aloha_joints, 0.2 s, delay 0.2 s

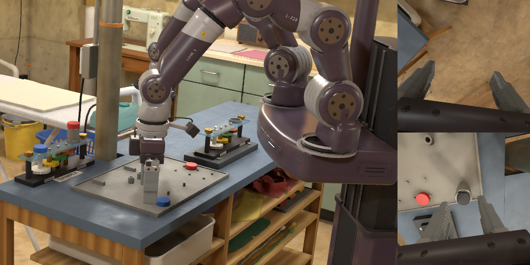R joints 41 33 30 83 0 34 86, 378 -469 135, -1 0 -100, 79 -61 -1, 48. L joints 1 16 42 86 0 36 -1, 445 193 180, 0 0 -100, 0 100 0, 94. Torso joints 821. Base. Camera 551 1513 712, -15 -95 -29, -99 13 8
[0.013, 0.276, 0.731, 1.508, 0.000, 0.627, -0.013, 1.00, 0.722, 0.583, 0.530, 1.443, -0.006, 0.594, 1.508, 0.51, 0.821, 0.000, 0.000, 0.000]

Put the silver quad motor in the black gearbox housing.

[0.013, 0.278, 0.730, 1.506, 0.000, 0.628, -0.013, 1.00, 0.725, 0.606, 0.538, 1.433, -0.001, 0.570, 1.500, 0.51, 0.821, 0.000, 0.000, 0.000]
